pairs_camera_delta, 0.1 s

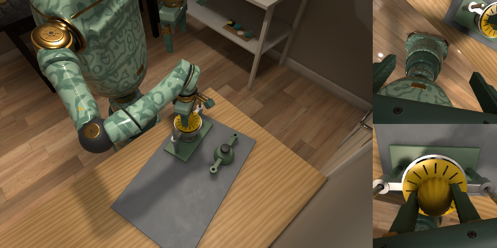R 4 -23 827, 4 56 83, -32 79 -52, 47. L -33 -291 772, 5 56 83, -34 79 -51, 110. Base. Camera 826, -5 -56 -83

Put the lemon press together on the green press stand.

R: position x=-1 y=+3 z=+5 rotation rx=+0.0 ry=+0.1 rz=+0.0 grip=-6 | L: position x=+0 y=+0 z=+0
